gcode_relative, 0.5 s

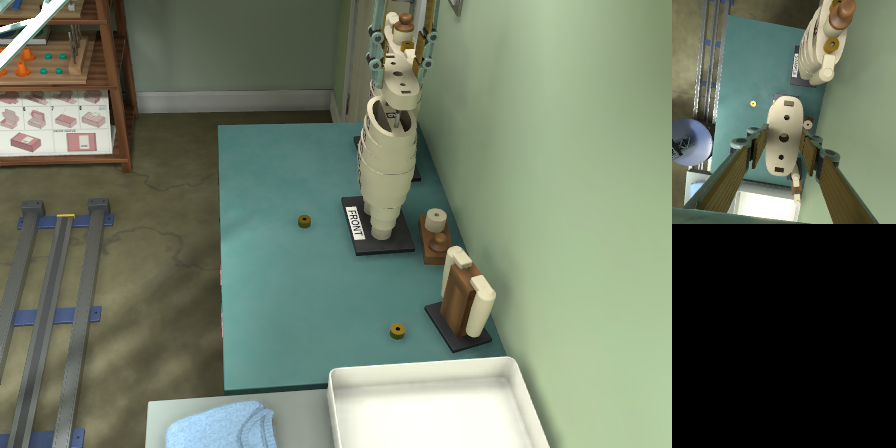R 1015 -139 363, 0 0 -100, 80 -60 0, 56. Base. Camera 86 -809 1010, 57 48 -66, 68 -73 7

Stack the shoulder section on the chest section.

G91 G1 X0.0 Y-0.1 Z-14.3 A0.0 B0.0 C0.0 S46.0
